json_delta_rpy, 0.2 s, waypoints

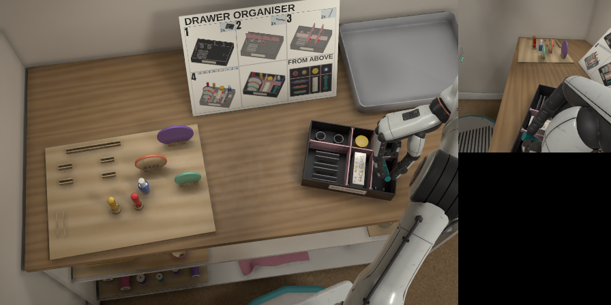R 386 -324 96, -42 29 -86, 55 83 0, 1, tips 21 49 176, 23 80 178, 10 64 90, -15 61 80, -31 59 73. Base. Camera 55 246 1391, 38 -15 -91, -39 -92 -1

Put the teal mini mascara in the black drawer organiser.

{"arm": {"position": {"x": 0.5, "y": 0.6, "z": -6.5}, "rotation": {"roll": -2.0, "pitch": -2.4, "yaw": -3.5}, "grip": 0.00, "thumb": {"thumb_x": 0.8, "thumb_y": 7.0, "thumb_z": -1.9}, "index": {"index_x": 0.8, "index_y": -5.9, "index_z": -1.8}, "middle": {"middle_x": 0.0, "middle_y": 0.0, "middle_z": -0.2}, "ring": {"ring_x": 0.5, "ring_y": -0.4, "ring_z": 0.2}, "little": {"little_x": 0.6, "little_y": -0.1, "little_z": 0.0}}, "base": {"forward": 0.1, "left": -0.2, "turn_left": 0.0}}
